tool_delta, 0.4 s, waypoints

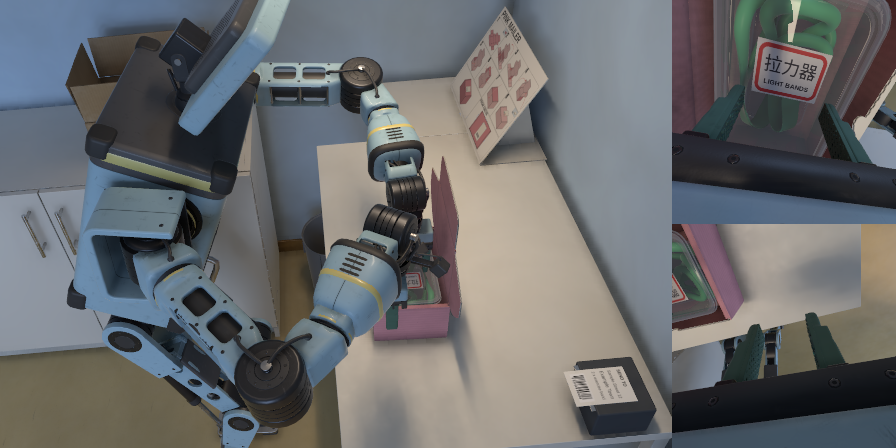R 51 942 761, 1 100 0, 3 0 -100, 44. L 96 1072 989, 1 100 -1, -100 1 -5, 78. Base. Camera 1172, -4 69 73, 100 5 0

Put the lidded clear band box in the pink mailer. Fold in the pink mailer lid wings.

R526475478501501439500 L479510439 B500500500
